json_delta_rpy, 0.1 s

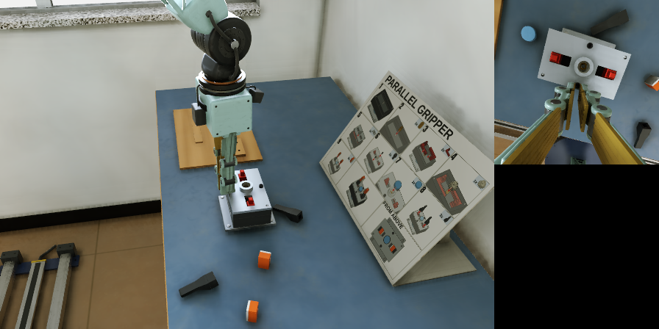R 734 221 98, 1 -1 -100, 15 -99 1, 7. Camera 628 -513 710, 16 78 -60, 98 -20 1

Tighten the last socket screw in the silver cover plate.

{"arm": {"position": {"x": -0.3, "y": 1.4, "z": 0.0}, "rotation": {"roll": 0.1, "pitch": 0.1, "yaw": -8.7}, "grip": 0.00}}
